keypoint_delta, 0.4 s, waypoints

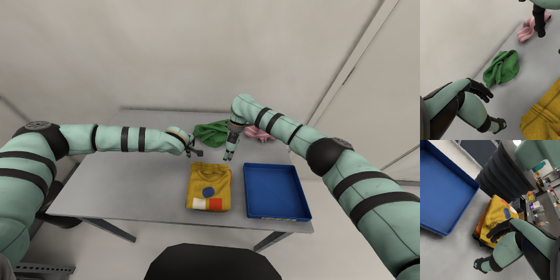R 84 523 394, 2 97 24, -41 23 -88, 45, tips 12 10 105, 18 68 105, 4 68 105. L -85 527 410, 0 100 3, -12 3 -99, 45, tips 13 -10 105, 17 -68 105, 3 -68 105. Base. Camera 628, 0 75 66, 100 0 0

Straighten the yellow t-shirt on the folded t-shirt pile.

R515473505507504492488500491t500500500i500501500m500500500 L488470506500498495499503487t500500500m500500500 B500500500
